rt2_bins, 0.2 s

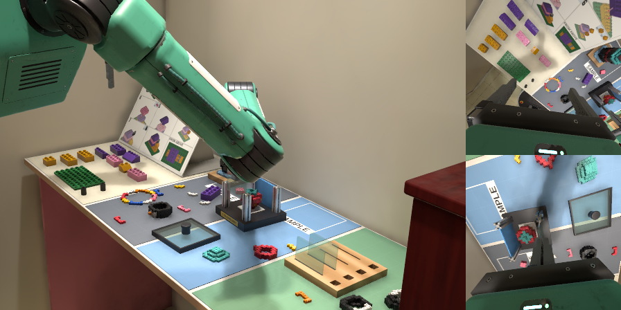R 606 -176 129, -1 0 -100, -93 37 1, 2. L 659 241 291, 0 0 -100, 29 -96 0, 110. Base. Camera -616 -992 709, 78 53 -34, 57 -82 2

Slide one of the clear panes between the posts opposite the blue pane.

0 128 128 112 128 128 128 255 128 128 128 128 128 128 0 128 128 128
